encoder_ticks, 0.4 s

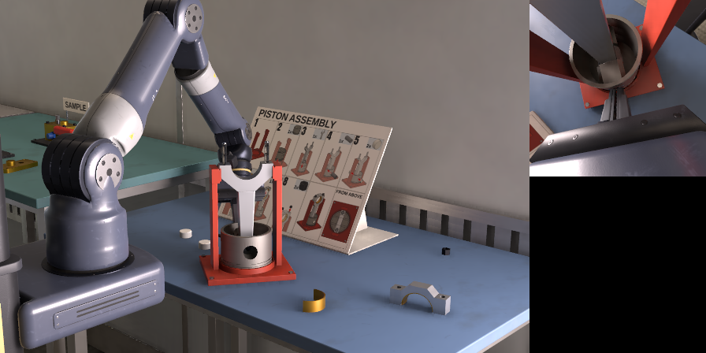R joints -13 53 84 -21 67 150, 462 19 61, -29 -41 -87, -82 57 1, 2. Torso joints 523. Base. Camera -734 -1214 624, 69 68 -25, 70 -72 0
1898,2648,3009,1811,2814,3756,2,523,0,0,2048

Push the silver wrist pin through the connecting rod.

1906,2642,3024,1805,2805,3755,6,523,0,0,2048
